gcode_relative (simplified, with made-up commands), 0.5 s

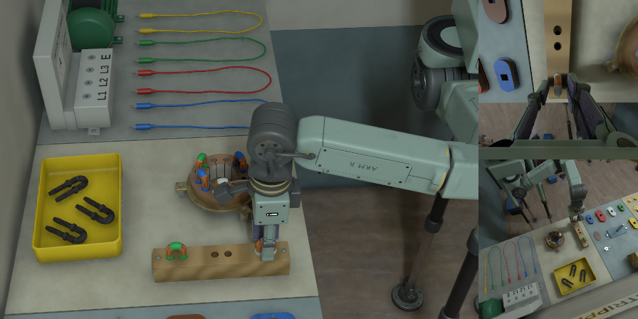R 554 353 71, 0 0 -100, 14 -99 0, 32. Base. Camera 559 1057 977, 4 -70 -71, -100 -7 1

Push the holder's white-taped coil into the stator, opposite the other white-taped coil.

G91 G1 X-0.2 Y0.0 Z0.8 A0.0 B0.0 C0.0 S0.0
